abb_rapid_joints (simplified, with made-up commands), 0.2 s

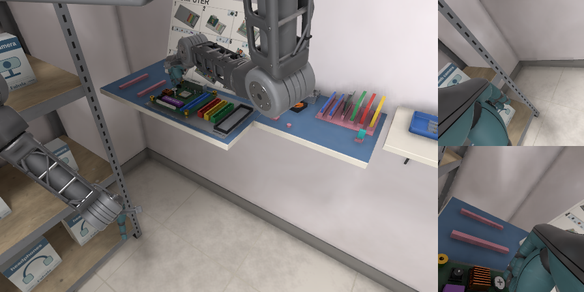R joints 6 14 -42 93 12 -37 4, 470 21 928, 19 15 -97, 75 61 24, 0, tips 21 44 80, 17 48 124, 6 43 74, -10 40 67. L joints -9 8 -83 45 -48 -63 145, 75 111 632, -1 0 -100, -88 -48 1, 96, tips 15 12 123, 21 -106 124, 4 -106 125, -13 -107 122. Torso joints 576. Camera -371 -267 1364, 76 11 -64, 15 -99 0
T_ROB_R: MoveAbsJ [5.8,14.5,-41.9,93.3,11.8,-36.9,3.7], v10, fine, tool0;
T_ROB_R: g_MoveTo 0.0;
T_ROB_R: Set_thumb [21.0,43.9,80.3];
T_ROB_R: Set_index [17.2,47.5,124.4];
T_ROB_R: Set_middle [6.2,43.3,74.4];
T_ROB_R: Set_ring [-10.1,40.5,66.5];
T_ROB_L: MoveAbsJ [-8.8,7.5,-82.5,44.8,-47.5,-63.1,144.7], v10, fine, tool0;
T_ROB_L: g_MoveTo 96.0;
T_ROB_L: Set_thumb [15.0,12.0,123.1];
T_ROB_L: Set_index [21.1,-105.7,124.2];
T_ROB_L: Set_middle [4.0,-106.2,125.3];
T_ROB_L: Set_ring [-12.6,-106.9,121.5];
Set_torso [576.2];

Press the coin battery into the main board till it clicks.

T_ROB_R: MoveAbsJ [5.9,14.3,-41.9,92.5,11.8,-36.3,3.5], v20, fine, tool0;
T_ROB_R: Set_thumb [20.9,44.0,80.2];
T_ROB_R: Set_index [16.9,47.2,124.5];
T_ROB_R: Set_middle [6.1,42.8,74.8];
T_ROB_R: Set_ring [-9.8,39.7,67.0];
T_ROB_L: MoveAbsJ [-8.8,7.5,-82.5,44.7,-47.5,-63.1,144.7], v10, fine, tool0;
